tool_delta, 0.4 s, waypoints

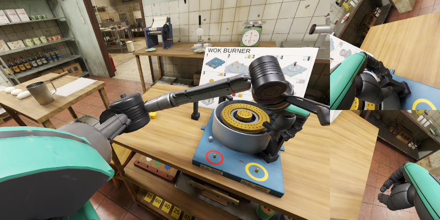R 544 269 60, -1 100 0, 68 1 73, 0, tips 15 38 124, 16 55 126, 6 44 74, -10 40 66, -21 39 60. L 285 317 274, 2 100 2, -95 3 -31, 12, tips 15 -31 124, 24 -58 126, 7 -59 126, -10 -43 56, -22 -42 51. Base. Head 43 30. Camera 447, -6 58 81, 99 10 0

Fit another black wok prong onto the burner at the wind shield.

R500500500t500500500i500500500m500500501r500500501l500500500 L453513459499501522525t500513500i500484499m500485500r500503505l500501504 B500500500
